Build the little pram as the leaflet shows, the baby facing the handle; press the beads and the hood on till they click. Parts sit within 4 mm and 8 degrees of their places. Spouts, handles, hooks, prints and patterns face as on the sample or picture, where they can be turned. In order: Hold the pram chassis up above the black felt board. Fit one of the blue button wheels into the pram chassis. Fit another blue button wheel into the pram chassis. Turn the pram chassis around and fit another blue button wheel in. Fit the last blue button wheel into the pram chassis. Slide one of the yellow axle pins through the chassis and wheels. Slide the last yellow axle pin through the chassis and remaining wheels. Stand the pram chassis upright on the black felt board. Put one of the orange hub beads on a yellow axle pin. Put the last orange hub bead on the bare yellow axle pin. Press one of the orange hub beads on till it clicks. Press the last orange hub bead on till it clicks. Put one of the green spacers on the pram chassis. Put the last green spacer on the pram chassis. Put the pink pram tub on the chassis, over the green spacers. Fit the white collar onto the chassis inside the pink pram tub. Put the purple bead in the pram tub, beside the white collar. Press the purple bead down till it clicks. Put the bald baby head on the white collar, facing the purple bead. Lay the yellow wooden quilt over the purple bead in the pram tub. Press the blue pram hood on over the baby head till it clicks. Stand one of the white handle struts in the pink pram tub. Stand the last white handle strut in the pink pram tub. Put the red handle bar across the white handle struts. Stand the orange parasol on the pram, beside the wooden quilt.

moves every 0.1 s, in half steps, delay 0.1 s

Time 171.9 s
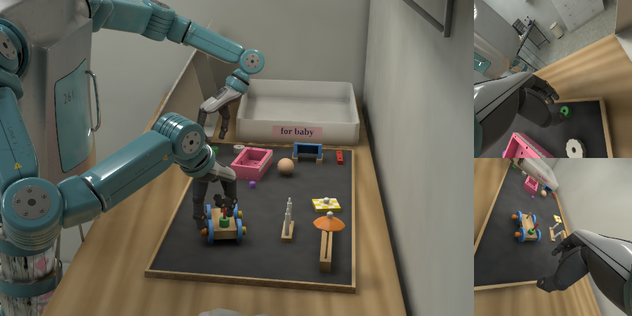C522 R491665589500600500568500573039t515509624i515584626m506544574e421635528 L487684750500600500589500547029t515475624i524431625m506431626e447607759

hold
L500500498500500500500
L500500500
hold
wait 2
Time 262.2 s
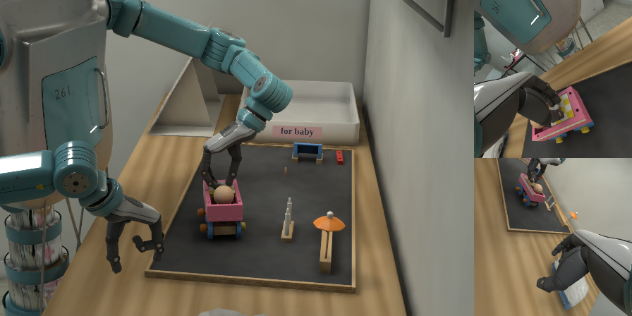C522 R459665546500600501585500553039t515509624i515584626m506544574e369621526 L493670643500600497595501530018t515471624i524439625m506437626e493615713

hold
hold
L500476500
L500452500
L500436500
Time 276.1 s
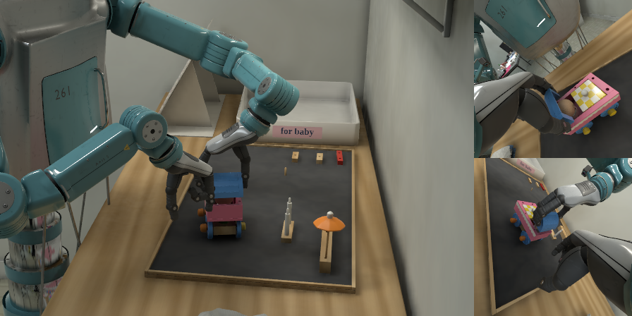C522 R480665597500600500585500553039t515509624i515584626m506544574e403640546 L495664627500600500600500510067t516495625i524413625m506413625e494612690

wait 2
L500502500500502500500
L498506498498504500500t503450487m500526494
L498512498
L500514500500502500500
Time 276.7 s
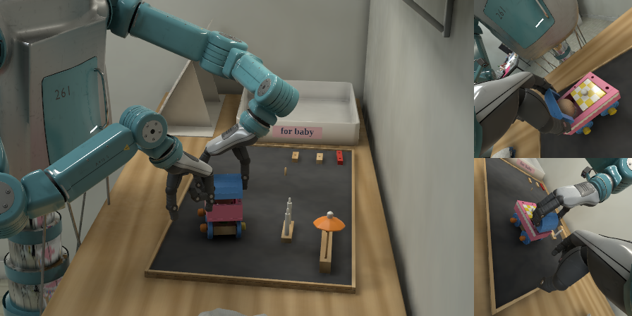C522 R480665597500600500585500553039t515509624i515584626m506544574e403640546 L495665627500600499600500508067t516495625i524413625m507413625e494612689

L500512500
L500508500
hold
hold
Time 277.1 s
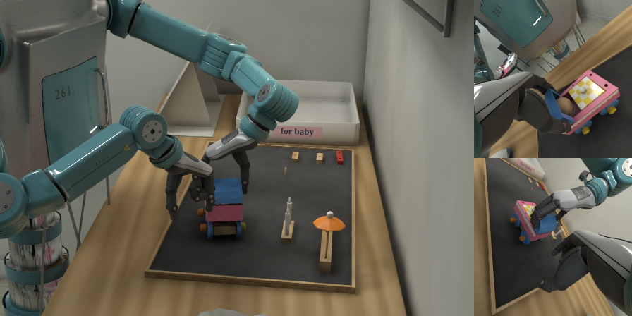C522 R480665597500600500585500553039t515509624i515584626m506544574e403640546 L495667627500600500600500507067t516495625i524413625m507413625e493613689

hold
L500504500
L500510500t502450487
L500516500
L500522500
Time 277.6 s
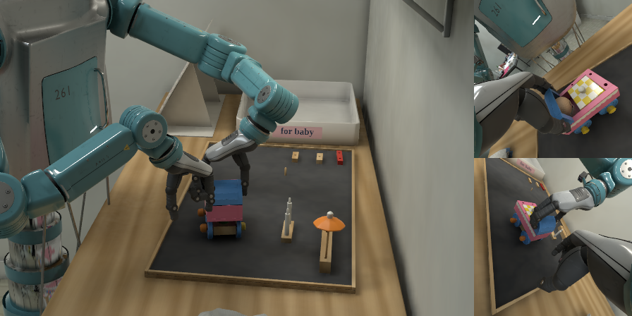C522 R480665597500600500585500553039t515509624i515584626m506544574e403640546 L495668627500600500600500507067t516495624i524413625m507413625e493613689

L500526500500498500500
L502528502
hold
hold
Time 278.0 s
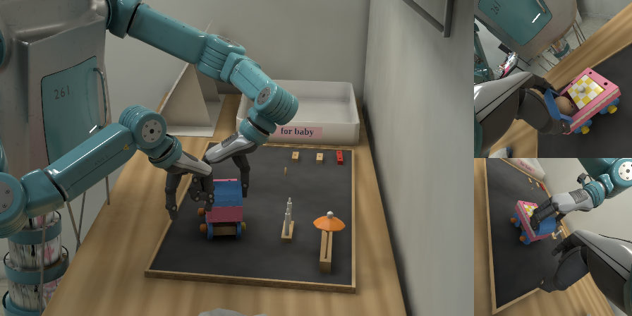C522 R479665597500600500585499553039t515509624i515584626m506544574e403640546 L494669626500600499600500508067t515495624i524413625m507413625e492614688

L502518504
L500510504
L502504504
L502498502t503460493i498520498m499520496
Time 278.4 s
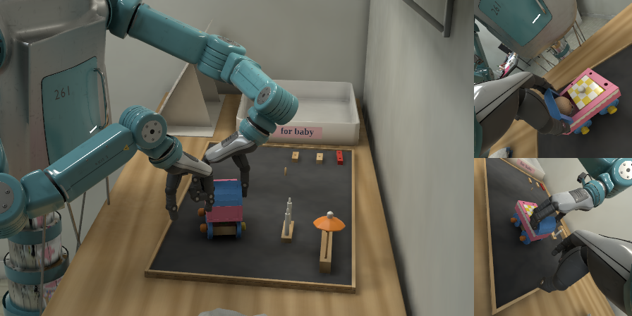C522 R480665597500600500585500553039t515509624i515584626m506544574e403640546 L495669627500600499600500508067t515495624i524413625m507413625e493614689

L500496500t501486500i499507500m500507499
L500498500t500501500i500499500m500499500
Lt500501500i500499500
Lt500501500i500498500m500498500
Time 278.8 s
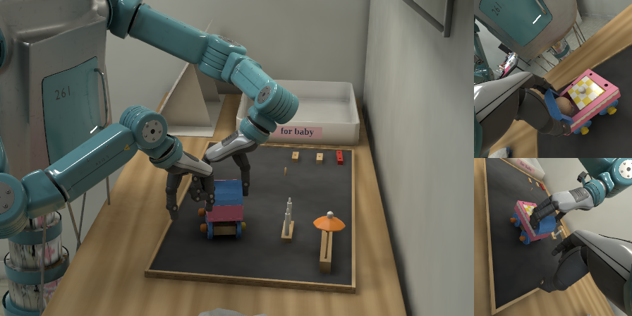C522 R480665597500600500585500553039t515509624i515584626m506544574e403640546 L495668627500600499600500508071t515498624i524412625m507412625e493614689

Lt500501500i500498500m500498500
Lt500505499i500495500m500495500
Lt500507499i500492500m500491500
Lt500504500i500495500m500494500
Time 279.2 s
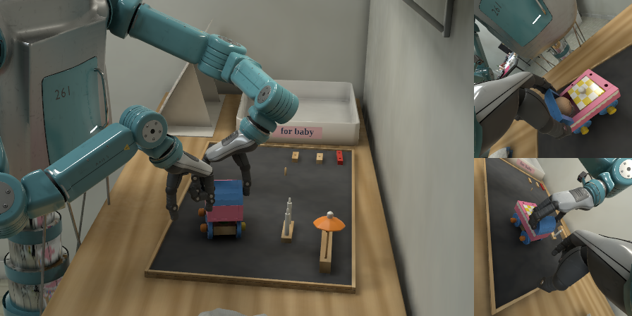C522 R480665597500600500585500553039t515509624i515584626m506544574e403640546 L495668627500600499600500508082t515503623i524406625m507406625e493614689

Lt500500501i500499500m500499500
hold
hold
L500486500t500499500
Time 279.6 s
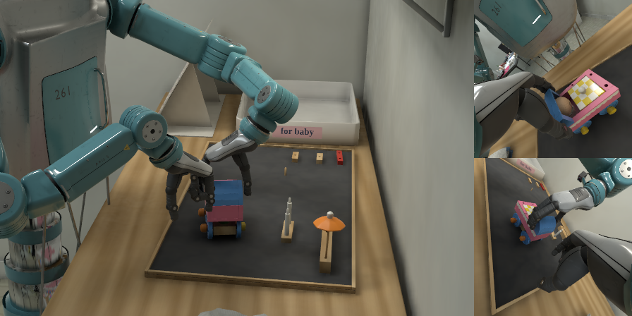C522 R480665597500600500585500553039t515509624i515584626m506544574e403640546 L495668627500600499600500508084t515503624i524405625m507404625e493614689

L500470500
L502454500
L500444500e512470504
L500446500
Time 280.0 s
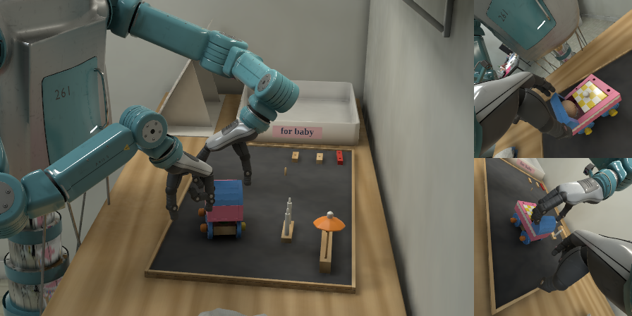C522 R480665597500600500585500553039t515509624i515584626m506544574e403640546 L495659626500600499600500508083t515502624i524405625m507405625e494610690

L500458500
L500476500
hold
hold
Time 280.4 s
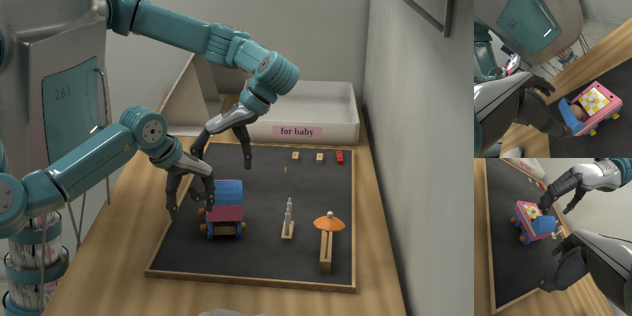C522 R480665597500600500585500553039t515509624i515584626m506544574e403640546 L495653627500600499600500508083t515502624i524405625m507405625e495607690

hold
L508502502500494500500t500494500i500506500m500506500
L516502506500486500500t500488500i500512500m500512500
L528504511500476500500t500488500i500512500m500512500
L538506513500468500500t500488500i500512500m500512500
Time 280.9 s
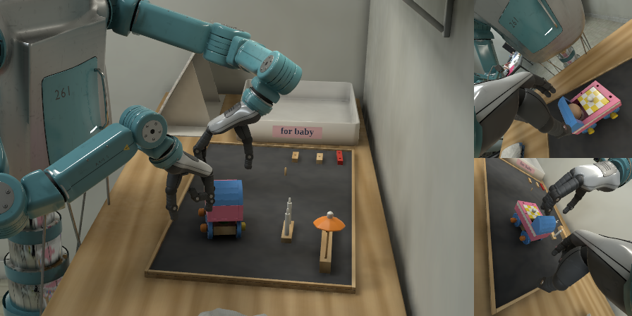C522 R480665597500600500585500553039t515509624i515584626m506544574e403640546 L496653627500600499599500513071t515497624i524411625m507411625e496607691

L542506515500464500500t500489500i500512500m500512500
L542506515500462500500t500490500i500512500m500512500
L544506515500462500500t500490500i500512500m500512500
L544504515500462500500t500491500i500505500m500507500
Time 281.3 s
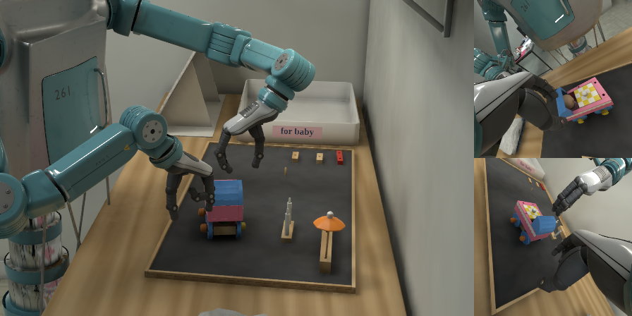C522 R480665597500600500585500553039t515509624i515584626m506544574e403640546 L506655631500600500591500541039t515481624i524428625m507428625e496608699

L542504515500462500500t500491500i500505500m500505500
L542506515500462498500t501497499i500503499
L544506515500462498500t502483495i499512497m499510497e501496528
L542506513500464500500t500498500i500502500m500502500e500494526
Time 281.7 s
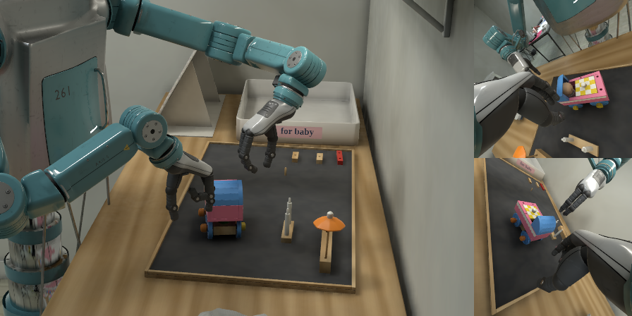C522 R480665597500600500585500553039t515509624i515584626m506544574e403640546 L516656634501600500576500565023t515473624i524435625m507435625e496608705

L542508515500464500500t501489497i499504499m499505498
L542514515500462500500t499506502i500496501m500496501
L544524515498462498500i500497501m500497501
L540536513498464498500
